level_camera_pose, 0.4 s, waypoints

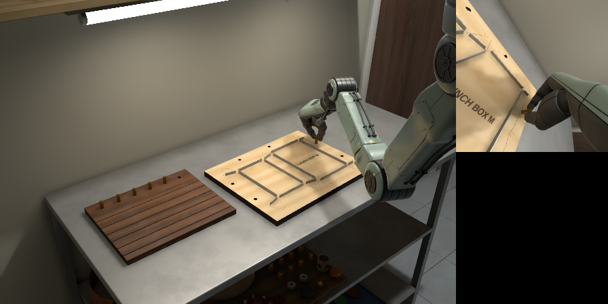R 295 749 1393, 27 94 22, -63 0 77, 0, tips 19 44 148, 22 68 150, 8 54 75, -14 51 67. Camera 798, 0 50 86, 100 1 0
R574687598527594522437500577000t500500500i500500500m500500500r500500500

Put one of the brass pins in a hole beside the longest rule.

R574688598527594522437500577000t501510498i502490497m500499500r500499500
